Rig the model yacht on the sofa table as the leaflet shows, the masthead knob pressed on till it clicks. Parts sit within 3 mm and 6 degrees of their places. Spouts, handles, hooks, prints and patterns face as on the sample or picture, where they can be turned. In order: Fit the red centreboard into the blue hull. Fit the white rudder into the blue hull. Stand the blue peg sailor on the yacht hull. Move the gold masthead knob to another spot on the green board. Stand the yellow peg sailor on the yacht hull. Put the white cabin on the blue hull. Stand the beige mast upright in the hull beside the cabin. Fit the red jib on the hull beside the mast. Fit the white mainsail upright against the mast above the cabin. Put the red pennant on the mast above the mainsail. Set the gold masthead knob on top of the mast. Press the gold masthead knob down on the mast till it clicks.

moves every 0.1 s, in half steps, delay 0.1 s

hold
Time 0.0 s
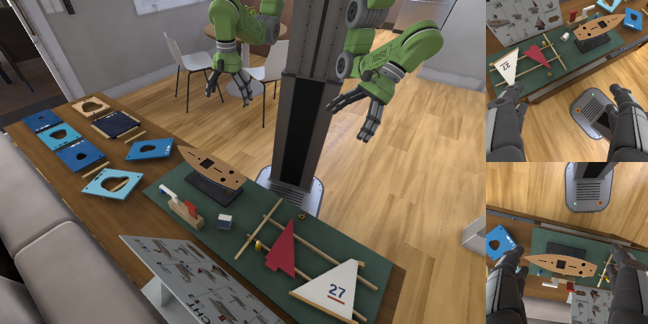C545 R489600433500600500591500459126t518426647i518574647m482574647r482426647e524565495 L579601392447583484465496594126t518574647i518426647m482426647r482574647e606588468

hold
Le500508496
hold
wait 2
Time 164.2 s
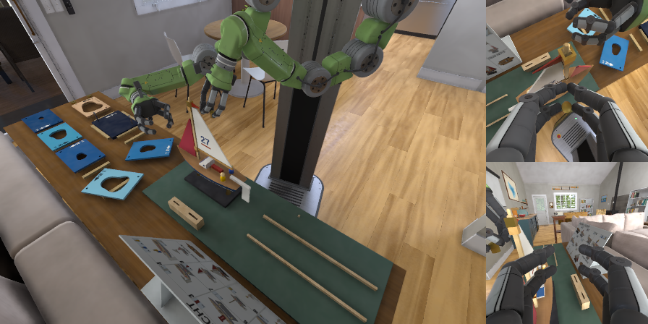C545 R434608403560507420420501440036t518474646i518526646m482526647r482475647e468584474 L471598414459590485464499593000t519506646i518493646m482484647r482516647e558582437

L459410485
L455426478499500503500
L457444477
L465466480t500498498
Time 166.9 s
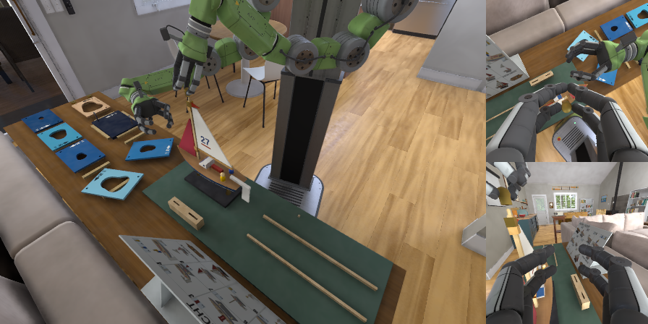C545 R434608403560507420420501440036t518474646i518526646m482526647r482475647e468584474 L457580408458590485464499593000t519507646i518494646m482484647r482516647e546566433

L507502501503500510500
Re497496499 L509504500504500512500e511530495
L508506498504500512500
L504508500
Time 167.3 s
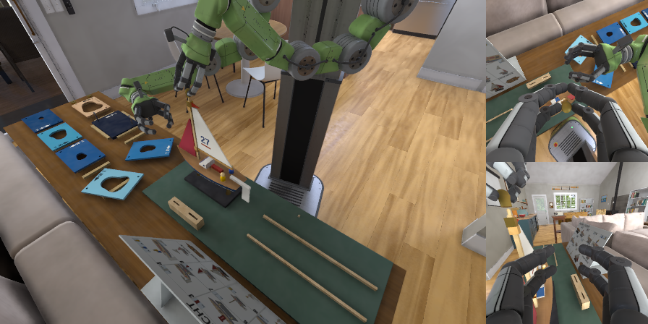C545 R434608403560507420420501440036t518474646i518526646m482526647r482475647e468584474 L458581407451586487464494593000t519507646i518494646m482484647r482516647e548572432

L503506501
L502508504
L503506501
L503504501
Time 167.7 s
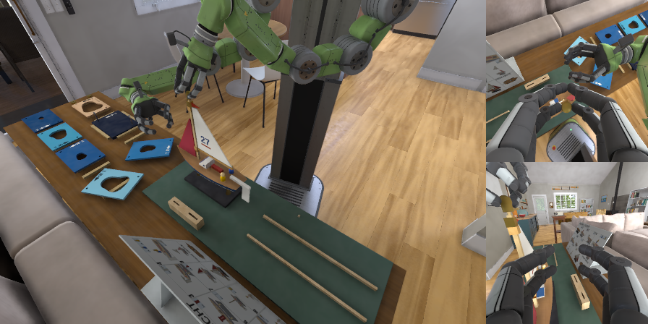C545 R434608403560507420420501440036t518474646i518526646m482526647r482475647e468584474 L457583407451586487464494593000t519507646i518494646m482484647r482516647e549573432

L503502501
hold
hold
hold
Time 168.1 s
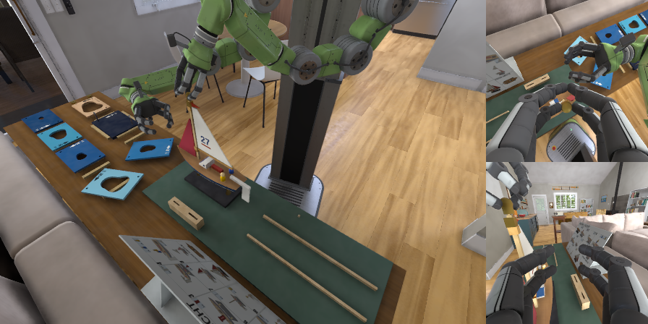C545 R434608403560507420420501440036t518474646i518526646m482526647r482475647e468584474 L457583407451586487464493593000t519507646i518494646m482484646r482516647e549574432

hold
hold
hold
hold
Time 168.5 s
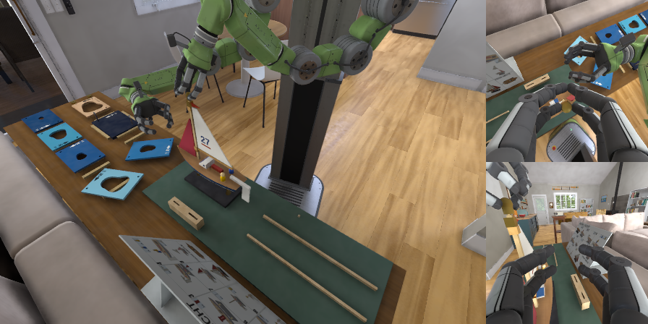C545 R434608403560507420420501440036t518474646i518526646m482526647r482475647e468584474 L457583407451586487464494593000t519507646i518494646m482484646r482516647e549574432

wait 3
Lt500500499i500501500m500503499r500497499
Lt500508500i500493500m500499499r500501499
Lt500514501i500485501m500496500r500504500
Lt500514501i500485501m500495500r500505500
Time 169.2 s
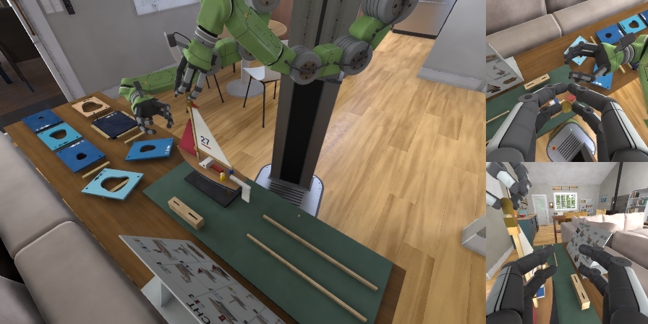C545 R434608403560507420420501440036t518474646i518526646m482526647r482475647e468584474 L457583407451586487464494593005t519511645i518491646m482484646r482517646e549574432

Lt500508501
Li500496500
hold
Lt500499500
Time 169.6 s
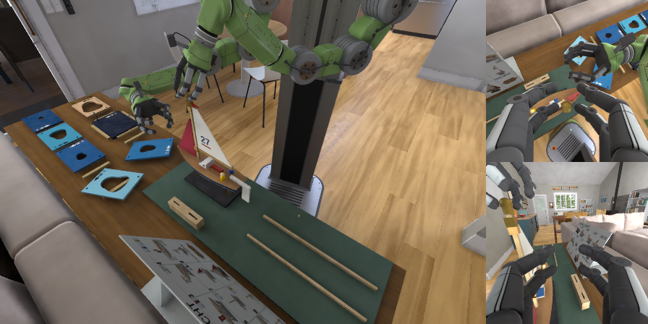C545 R434608403560507420420501440036t518474646i518526646m482526647r482475647e468584474 L457583407451586487464493593028t519522647i518478647m482479646r482521646e549574432

L505492502i500501500
L505484502
L503476501
L503474501
L504476503
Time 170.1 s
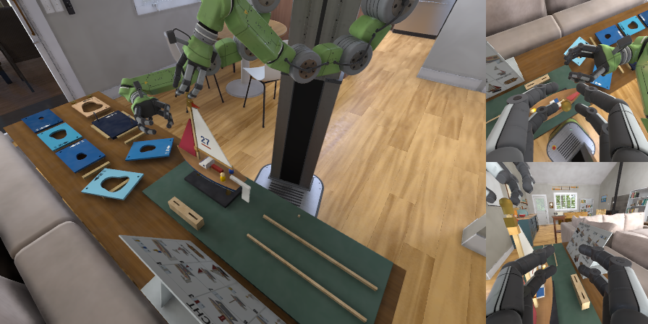C545 R434608403560507420420501440036t518474646i518526646m482526647r482475647e468584474 L457580407451586487464494593026t519521647i518479647m482479646r482521646e548571432

L502480504
hold
L503494501
hold
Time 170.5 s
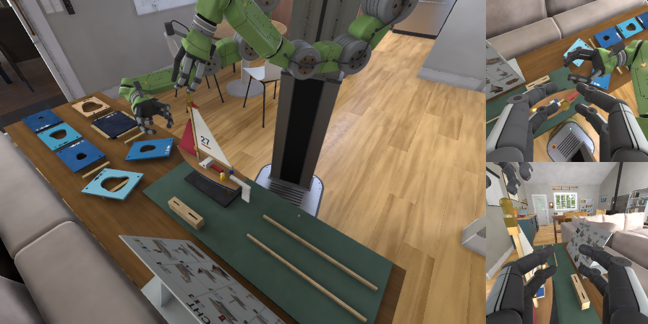C545 R434608403560507420420501440036t518474646i518526646m482526647r482475647e468584474 L457577408451586487464493593026t519521647i518479647m482479646r482521646e547569432

hold
L503500501501500497500t500499500i500501500r500499500
L503500501501500493500t500495500i500505500m500504500r500495500
L501500502502500490500t500495500i500505500
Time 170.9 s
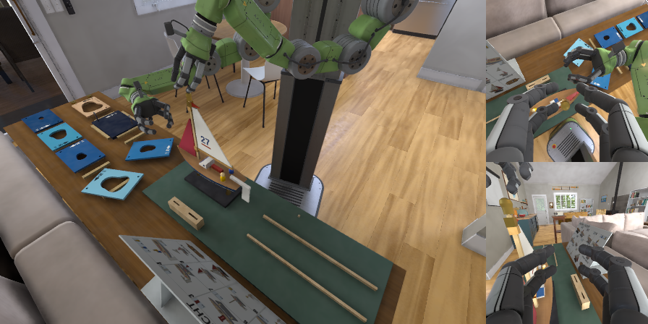C545 R434608403560507420420501440036t518474646i518526646m482526647r482475647e468584474 L457577408452587487464494593025t519521647i518480647m482479646r482521646e547568432

L501500502504500487500t500495500i500505500m500504500r500495500
L500502500503500485500t500495500i500506500m500504500r500495500
L502500499503500485500t500495500i500505500m500504500r500495500
L501500502504500487500t500495500i500506500m500504500r500495500
